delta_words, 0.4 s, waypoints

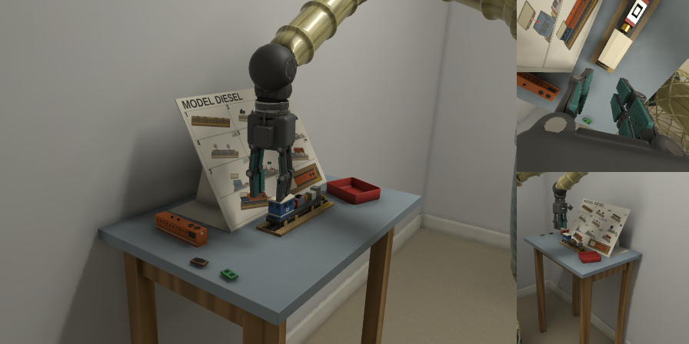R 28 287 814, 0 100 0, 92 0 -40, 42. Camera 395, 0 30 95, 100 -1 0

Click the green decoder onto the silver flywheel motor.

R left 29 up 1 near 64 ccw 29 close 9
